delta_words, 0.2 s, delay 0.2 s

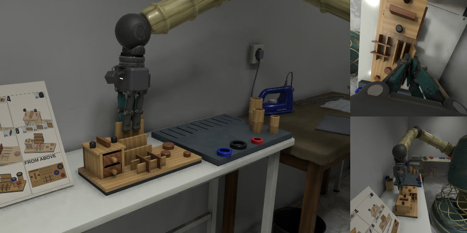R -112 271 855, -5 100 -5, -64 1 76, 4. Camera 377, 1 28 96, 100 -2 0

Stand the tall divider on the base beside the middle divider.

R left 4 down 7 near 4 tipaway 3 tipright 3 close 4
